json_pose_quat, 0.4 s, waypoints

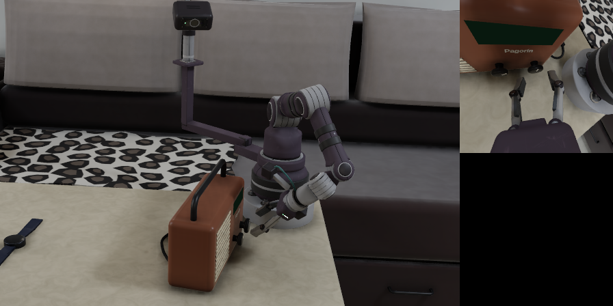R 153 87 61, 8 -75 -66, -74 -48 46, 42. Camera 1065 926 667, -65 -67 -35, -73 68 4
{"arm": {"position": [0.153, 0.087, 0.061], "rotation": [0.360, 0.837, -0.358, 0.201], "gripper": 0.042}}

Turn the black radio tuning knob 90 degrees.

{"arm": {"position": [0.160, 0.065, 0.047], "rotation": [0.360, 0.837, -0.358, 0.202]}}
